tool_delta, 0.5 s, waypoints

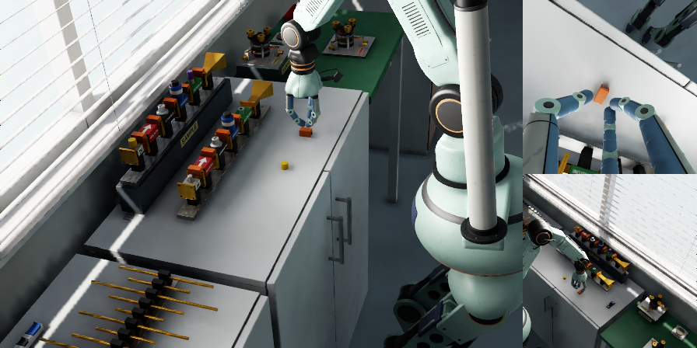R 36 948 1549, 0 100 0, -35 0 -93, 19, tips 0 -36 147, 7 4 147, -8 4 147. Base. Camera 1002, -5 58 81, 100 9 0

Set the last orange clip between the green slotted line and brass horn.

R501500511500500500498t500502500i498499500m502499500 B500500500
